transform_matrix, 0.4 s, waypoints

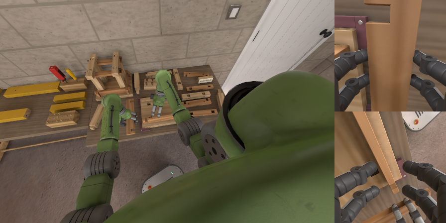R 469 -181 144, -14 30 -94, -74 60 30, 32, tips 19 -24 146, 18 24 146, -18 24 146, -18 -23 146. L 536 -6 79, -2 -12 -99, 36 93 -12, 49, tips 18 33 146, 18 -32 146, -18 -33 146, -18 33 146. Base. Head -31 59. Camera 93 -36 834, 43 -26 -86, -51 -86 0
right matrix: -0.653 -0.745 -0.138 0.469 -0.744 0.596 0.301 -0.181 -0.142 0.300 -0.943 0.144; gripper: 0.032; thumb: 0.019 -0.024 0.146; index: 0.018 0.024 0.146; middle: -0.018 0.024 0.146; ring: -0.018 -0.023 0.146
left matrix: -0.934 0.356 -0.017 0.536 0.355 0.927 -0.118 -0.006 -0.026 -0.116 -0.993 0.079; gripper: 0.049; thumb: 0.018 0.033 0.146; index: 0.018 -0.032 0.146; middle: -0.018 -0.033 0.146; ring: -0.018 0.033 0.146
base: 0.000 0.000 0.000
head: -0.537 1.037

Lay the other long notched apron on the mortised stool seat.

right matrix: -0.880 -0.448 -0.158 0.471 -0.448 0.671 0.591 -0.178 -0.158 0.591 -0.791 0.149; index: 0.018 0.023 0.146; middle: -0.018 0.023 0.146
left matrix: -0.993 0.113 -0.024 0.454 0.113 0.916 -0.384 -0.047 -0.021 -0.384 -0.923 0.134; gripper: 0.035; thumb: 0.018 0.006 0.137; index: 0.018 0.008 0.130; middle: -0.018 0.007 0.130; ring: -0.018 -0.007 0.130
